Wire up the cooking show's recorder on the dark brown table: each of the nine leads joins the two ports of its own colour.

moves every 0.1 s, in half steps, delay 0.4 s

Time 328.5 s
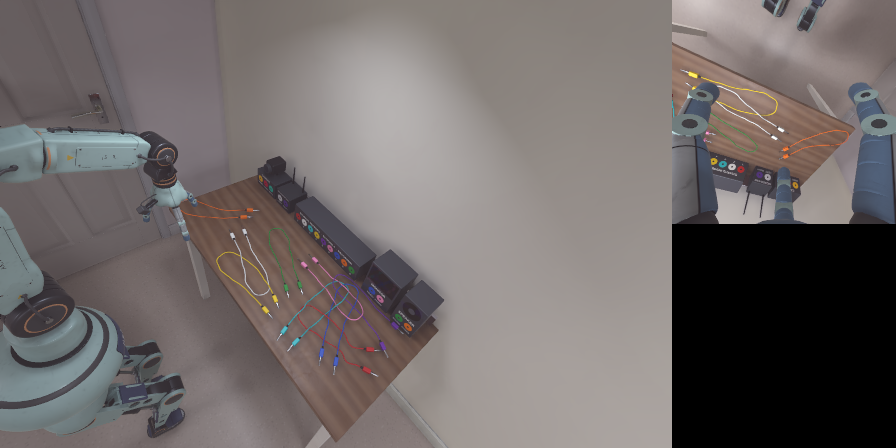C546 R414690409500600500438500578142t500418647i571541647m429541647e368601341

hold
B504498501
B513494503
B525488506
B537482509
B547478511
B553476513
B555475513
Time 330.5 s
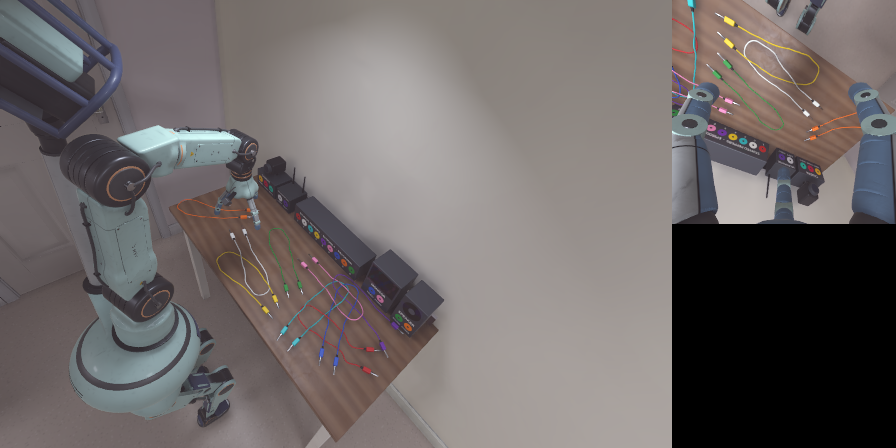C546 R461690427500600500432500573142t500418647i571541647m429541647e421601355

hold
R515506493507516503500t500511500i491495500m509495500
R529512485511530504500t500512500i490494500m510494500
R535514482513536505500t500511500i490495500m510495500
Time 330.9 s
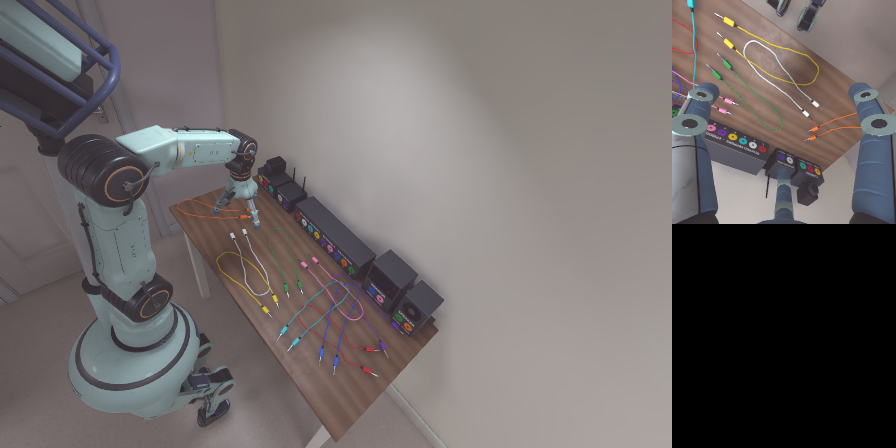C546 R461690427500600500432500573142t500418647i571541647m429541647e420601355

R533514484513538505500t500507499i491495499m509495499
R533516484513538503500t500506500i491495500m509495500
R533516484513536503500t500505500i491494500m509494500
R533516482513536503500t500506500i490494500m510494500
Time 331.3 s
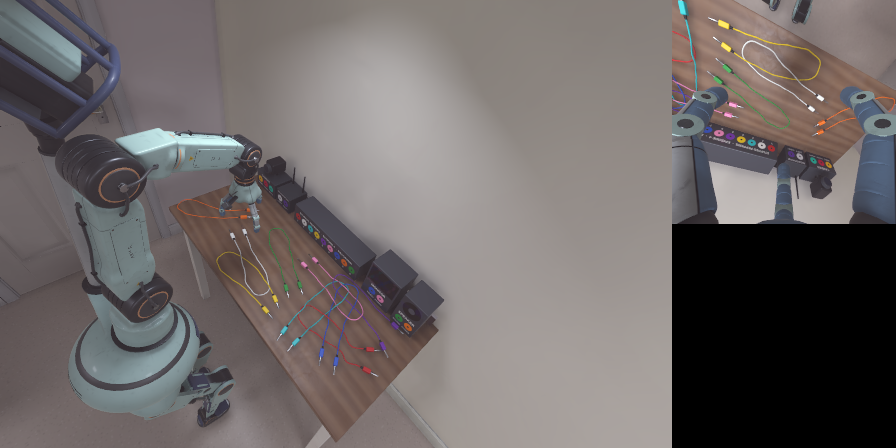C546 R465691425499600506443494582127t500429647i562536647m438536647e420600354

R535514482513536503500t500507500i490494500m510494500
R535514482513536503500t500508500i490494500m510494500
R533516484513536501500t500508500i490494500m510494500
R533516484511536502500t500508500i490494500m510494500
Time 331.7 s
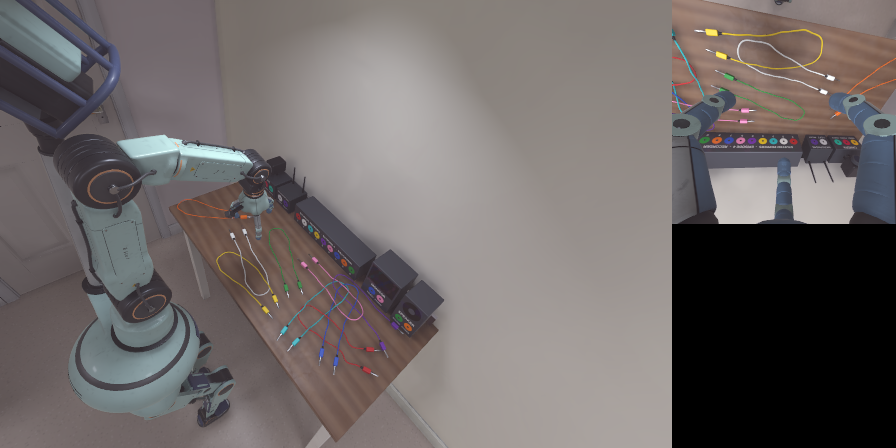C546 R472695422498599516468484593107t500436647i552530647m448530647e418600354

R533514482511534502500t500508500i490494500m510494500
R533516482511534502500t500508500i489494500m511494500
R533516482511534502500t500511500i489494500m511494500
R533516484511534502500t500512500i489494500m511494500
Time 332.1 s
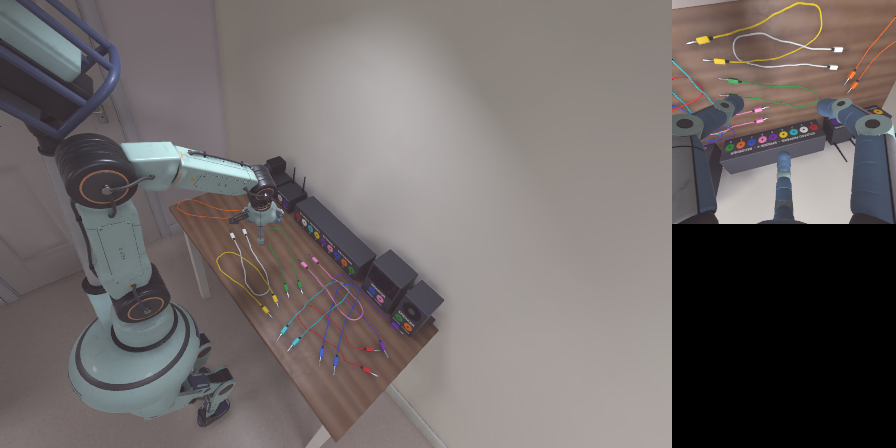C546 R480698419501597526495474596083t500445647i540523647m460523647e418600354

R533516484511534502500t500512500i490494500m510494500
R533516482511534502500t500512500i495497500m505497500
R533516482510534500500t500513500i496498500m504498500
R533514484508532500500
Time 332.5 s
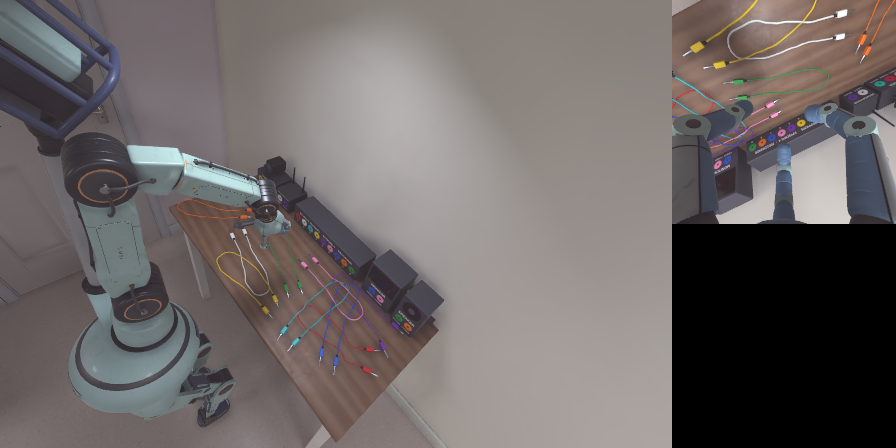C546 R487701415507594533520466592057t500456647i528516647m472516647e418600355

R533514482508532500500t500507497i488493495m512493495
R533516482508532500500t500504500i499499500m501499500
R533516484508532500500t500508497i491494495m509494495
R535516484508532500500t500501501i505503502m495503502
